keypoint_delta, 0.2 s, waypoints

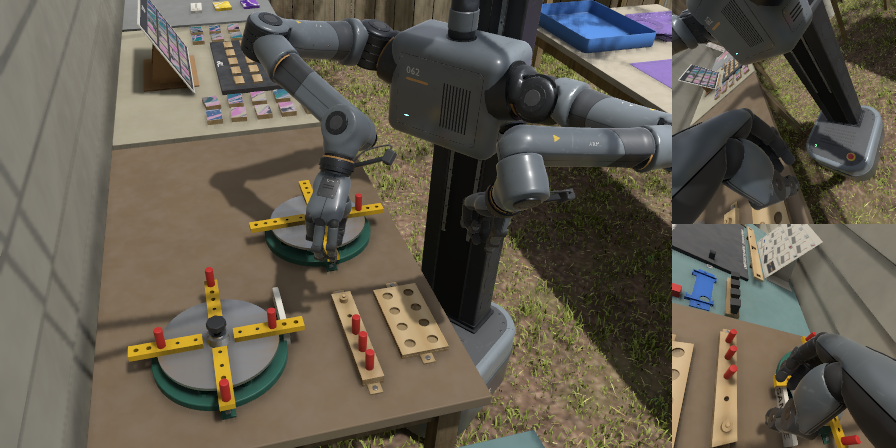R -5 704 907, 0 100 0, -36 0 -93, 34, tips 17 22 124, 26 72 125, 6 72 125, -13 40 67. L 282 704 925, 0 100 0, 26 0 -97, 13, tips 17 -32 123, 25 -62 125, 6 -62 125, -13 -40 67. Base. Camera 871, 0 58 81, 100 0 0

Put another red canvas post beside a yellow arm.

R532515453510501498490500497t500500500i500500500m500500500r500500500 L500500500501500496499500505t500500500i500500500m500500500r500500500 B500500500
